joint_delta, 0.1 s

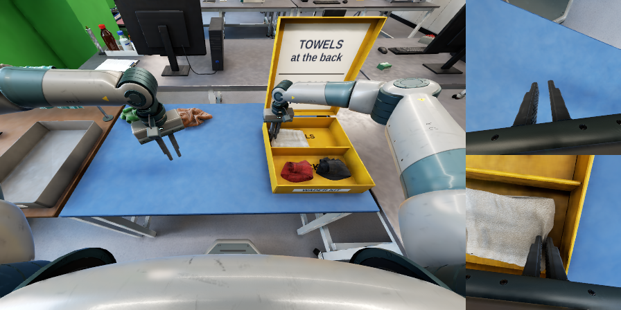R joints 85 29 -107 79 -93 73 -128, 687 -214 38, 0 -6 -100, 2 100 -6, 9. L joints 96 49 -98 132 -89 85 -68, 457 214 192, 0 0 -100, -49 87 0, 20. Torso joints 736. Base. Head 0 54. Camera 128 0 651, 58 0 -81, 0 -100 0

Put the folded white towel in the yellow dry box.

R496505506500506492493497 L500500500499500500500500 B500500500
